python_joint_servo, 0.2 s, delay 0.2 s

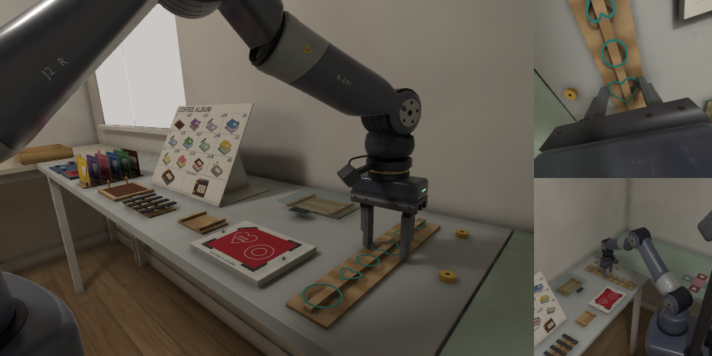R joints 36 62 55 0 63 159, 542 -346 23, -1 0 -100, 26 97 0, 55. Torso joints 478. Base. Camera 18 -438 284, 82 51 -25, 51 -86 -6
arm.servo_j([0.620, 1.088, 0.960, -0.005, 1.096, 2.783])
arm.gripper.move(0.055)
torso.move(0.478)
base.move(0.000, 0.000, 0.000)

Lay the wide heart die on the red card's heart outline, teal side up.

arm.servo_j([0.618, 1.065, 0.965, -0.005, 1.115, 2.772])
arm.gripper.move(0.053)
